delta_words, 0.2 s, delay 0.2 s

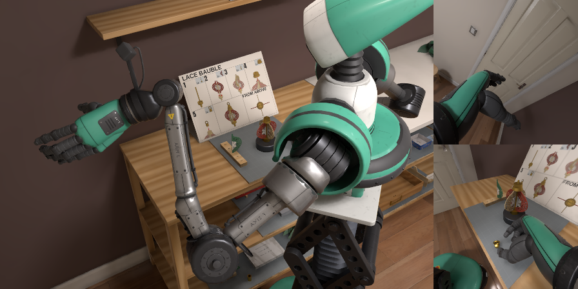R 267 1018 1329, -26 82 -51, -90 -1 44, 16, tips 15 25 125, 15 69 125, 7 44 74, -10 40 66, -22 39 60. L -328 434 664, -83 31 46, 45 -10 89, 96, tips 15 12 123, 21 -106 124, 4 -106 125, -13 -107 122, -28 -104 102. Base. Camera 1875, -4 60 80, 100 6 0

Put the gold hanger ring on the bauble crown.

R left 9 down 25 near 15 tipaway 0 open 1t500499500i500500500m500500500r500501500l500500500 L right 0
